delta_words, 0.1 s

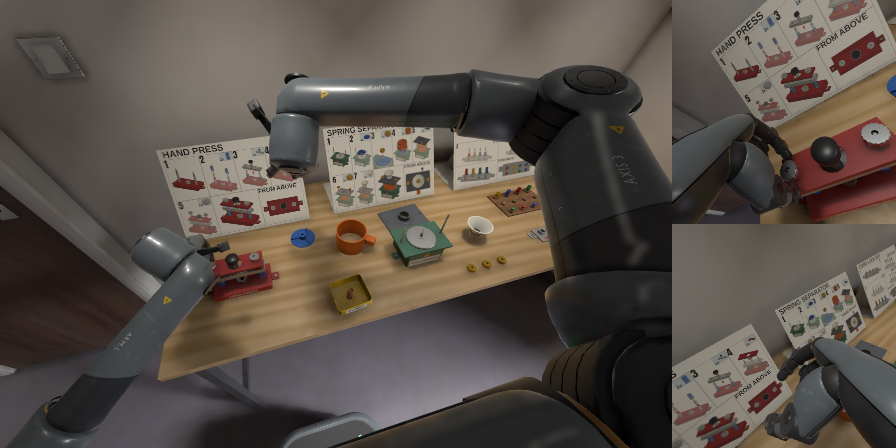R -128 338 494, -63 71 32, 61 19 77, 27, tips 17 17 123, 26 76 125, 6 44 75, -13 40 66. L -327 535 353, 1 100 1, 47 0 -88, 16, tips 17 -24 124, 26 -70 125, 6 -44 75, -13 -40 66. Base. Head -14 47. Camera 655, 0 73 68, 100 0 0

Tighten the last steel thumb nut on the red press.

R right 0 close 1t500500500i500500500m500500500r500500500 L right 0 tipaway 0 close 7t500494500i500505500m500500500r500500500 B500500500 E501500
